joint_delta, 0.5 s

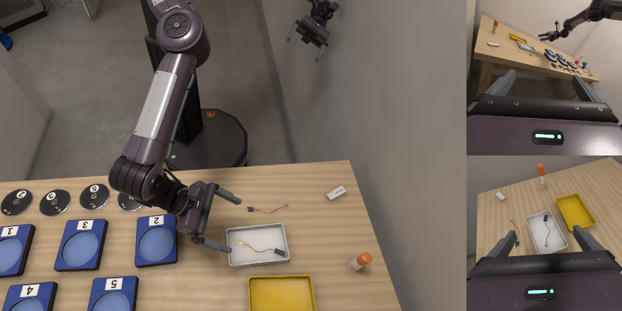R joints 74 28 114 49 82 -53 -17, 541 -563 964, 76 28 -59, 35 -94 0, 110. L joints 43 61 -87 95 0 49 -110, 431 87 998, 10 -99 -7, -90 -12 42, 110. Torso joints 844. Camera 671 -764 1621, -29 47 -84, 85 52 0

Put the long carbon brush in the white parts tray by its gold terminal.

done
